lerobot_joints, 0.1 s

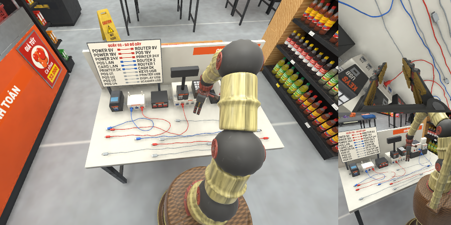R joints 27 21 31 91 3 36 -73, 544 -252 912, 3 2 -100, -69 73 -1, 50. Torso joints 253. Base. Camera 45 161 1734, 54 -21 -82, -36 -93 0
{"j1.pos": 27.0, "j2.pos": 20.7, "j3.pos": 31.3, "j4.pos": 91.1, "j5.pos": 2.8, "j6.pos": 35.6, "j7.pos": -72.5, "grip.pos": 38, "t1.pos": 252.6, "forward.pos": 0.0, "left.pos": 0.0, "turn_left.pos": 0.0}

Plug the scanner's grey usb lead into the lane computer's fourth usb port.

{"j1.pos": 21.6, "j2.pos": 20.0, "j3.pos": 33.0, "j4.pos": 92.9, "j5.pos": 4.1, "j6.pos": 33.1, "j7.pos": -80.6, "grip.pos": 38, "t1.pos": 252.6, "forward.pos": 0.0, "left.pos": 0.0, "turn_left.pos": 0.0}
